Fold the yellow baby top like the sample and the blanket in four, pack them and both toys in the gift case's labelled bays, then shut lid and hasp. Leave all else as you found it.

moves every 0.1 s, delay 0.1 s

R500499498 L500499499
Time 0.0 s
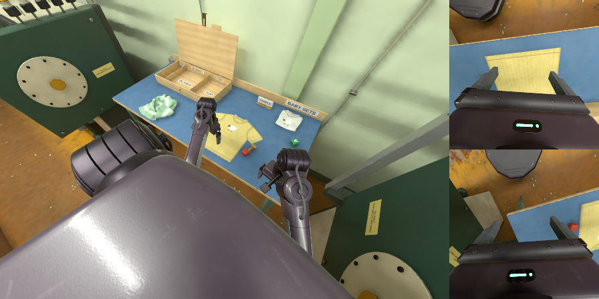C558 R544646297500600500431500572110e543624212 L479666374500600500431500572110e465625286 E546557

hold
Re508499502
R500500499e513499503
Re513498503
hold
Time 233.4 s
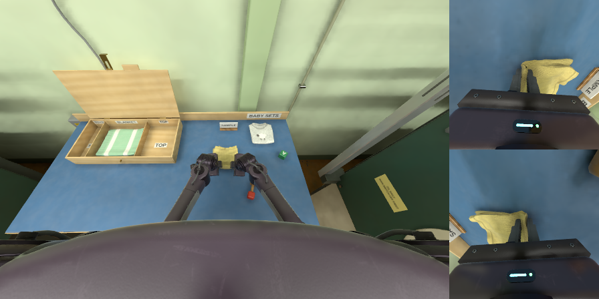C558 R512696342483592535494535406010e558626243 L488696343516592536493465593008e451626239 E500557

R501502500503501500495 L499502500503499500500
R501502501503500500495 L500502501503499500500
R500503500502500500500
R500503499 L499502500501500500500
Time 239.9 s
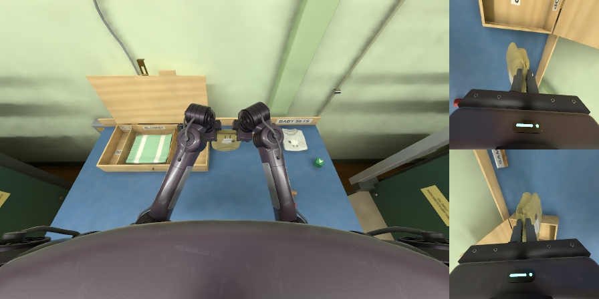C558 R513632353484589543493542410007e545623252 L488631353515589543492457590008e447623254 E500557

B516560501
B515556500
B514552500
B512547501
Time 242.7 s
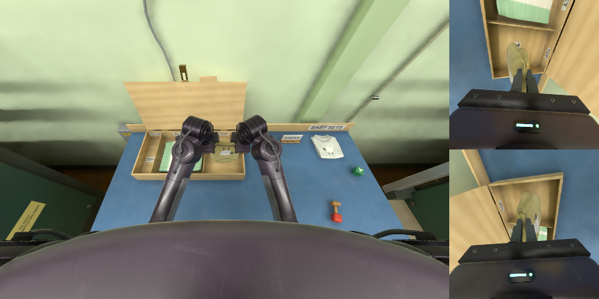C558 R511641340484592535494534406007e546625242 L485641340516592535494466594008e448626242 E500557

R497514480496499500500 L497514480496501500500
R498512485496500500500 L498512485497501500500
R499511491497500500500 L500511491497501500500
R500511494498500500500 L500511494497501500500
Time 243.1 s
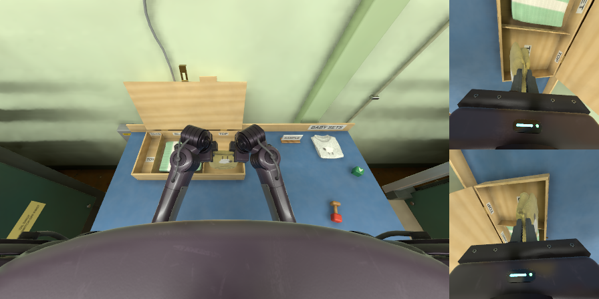C558 R510646334484594530494529404007e546626238 L485646334517594529495471596008e449626237 E500557

R500511495498500500500 L500511495
R500511495498499500500 L500511495498500500500
R500510495498499500500 L500510495
R500508501 L500508501499500500500
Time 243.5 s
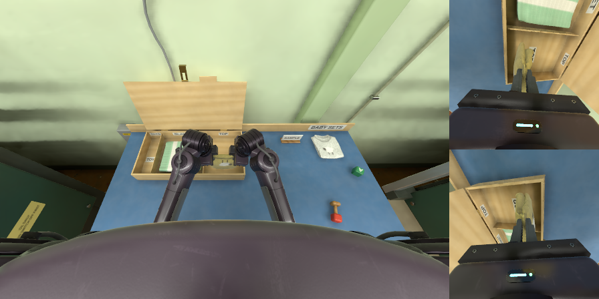C558 R510652332483595526495526404007e546626236 L485651332517595527496474596008e449626234 E500557

R500505508 L500506508
R500505512 L500505512
R500505512 L500505512
R500505511 L500504511
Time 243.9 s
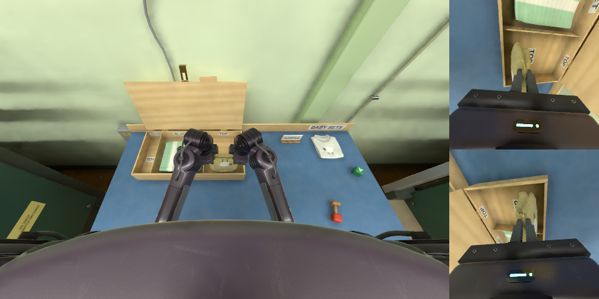C558 R510654336483595526495526403007e546626239 L485654336517595526496474597008e451626238 E500557

R501504510 L500504510
R501503510 L500503510
R500502511 L500503511
R500503512 L500502512
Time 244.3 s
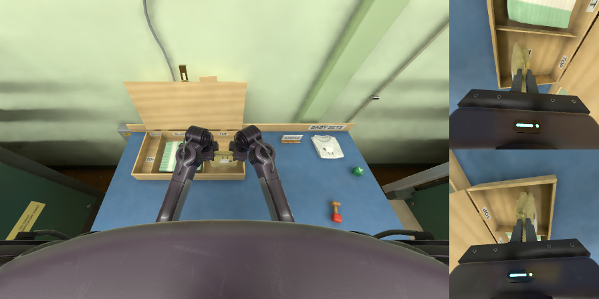C558 R510656341483595526495526403007e545625244 L485656342517595526496474597008e452625242 E500557

R500503512 L500503512
R500503511 L500503511
R501502511 L500502511
R501502511 L500501511
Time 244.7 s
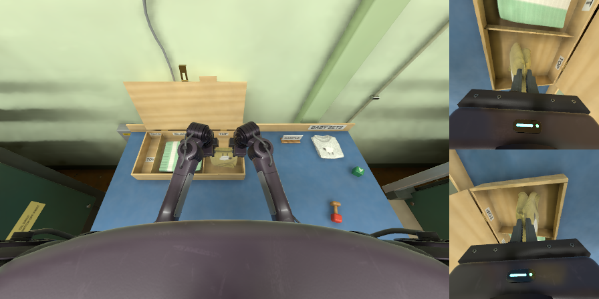C558 R510658347483595526495526403007e545624248 L485658347517595526496474597008e453624247 E500557

R500502511 L500502511
R500503511 L500503511
R500503511 L500503511
R500507512 L500507512
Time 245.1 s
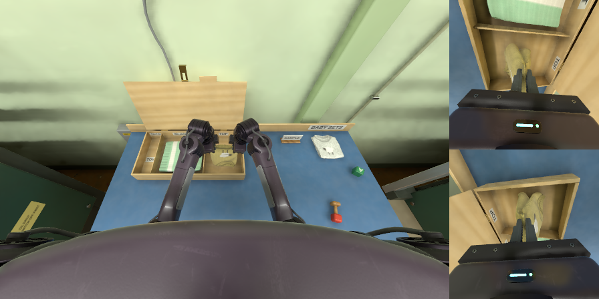C558 R510660352483595526495526403007e544623253 L485659352517595526496474597008e454623251 E500557

R500510512 L500511512
R501512512 L500512512
R501512513 L500512512
R501513512 L500512513
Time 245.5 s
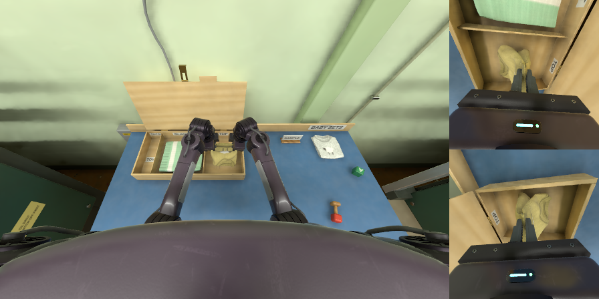C558 R510665358483595526495526403007e545622258 L485665358517595526496474597008e455622256 E500557

R500513512 L500513512e496495517
R500512512 L500512512
R500512512 L499512512
R501512512 L500512512
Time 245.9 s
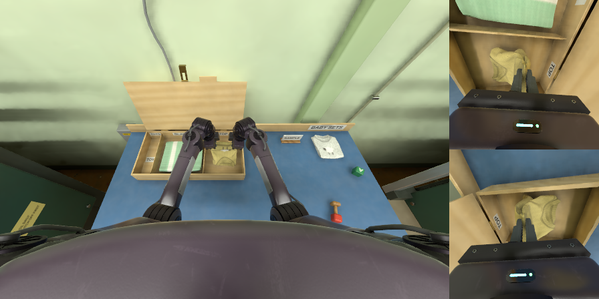C558 R510671364483595526495526403007e546620263 L485671364517595526496474597008e453620262 E500557

R501512512 L500512512
R500512510499500500500 L500512510500500500500
R500511509 L500511508499500500500
R500510508 L500510508
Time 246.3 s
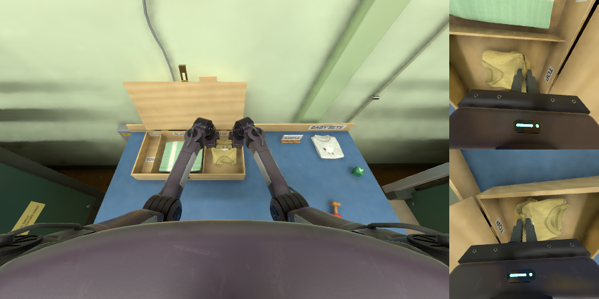C558 R510677369483595525495525403007e545617269 L485677369517595525496475597008e453617267 E500557

R500510508499500500500 L500510508499501500500
R500510508 L500511508
R500510508499500500500 L500510509499500500500
R500511507 L500510508
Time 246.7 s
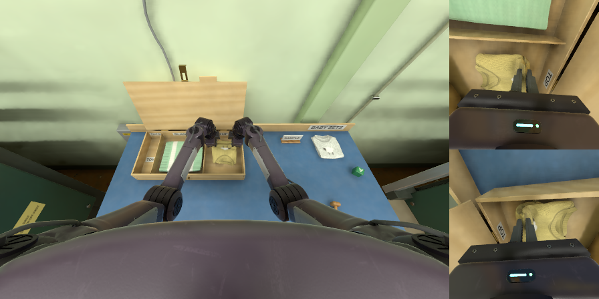C558 R510682373484596523495523403007e545613275 L485682374517596523496477597008e454613274 E500557

R500510508499500500500 L500510507499500500500
R500510508 L500511507
R500510508499500500500 L500510508499500500500
R500511507 L500510508
